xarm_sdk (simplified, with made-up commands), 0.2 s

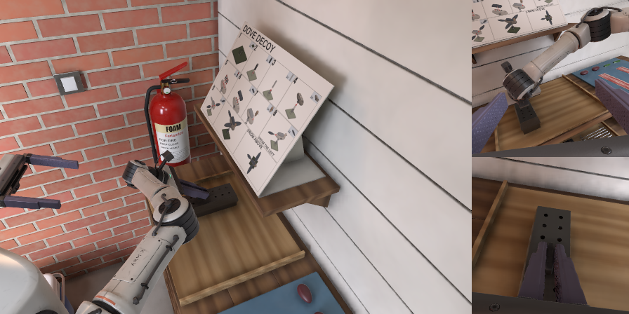R 669 -172 85, 52 -57 -64, -74 -68 1, 12. L 398 89 296, 37 -91 -17, -93 -37 -4, 128. Camera -29 -520 901, 72 24 -64, 33 -94 2
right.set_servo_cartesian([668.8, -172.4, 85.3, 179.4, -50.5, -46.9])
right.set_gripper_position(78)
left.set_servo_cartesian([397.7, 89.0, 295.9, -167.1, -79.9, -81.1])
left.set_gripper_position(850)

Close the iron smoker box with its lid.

right.set_servo_cartesian([667.8, -172.0, 85.3, 179.5, -50.5, -47.0])
right.set_gripper_position(263)
left.set_servo_cartesian([396.9, 89.1, 296.2, -166.8, -79.9, -81.4])
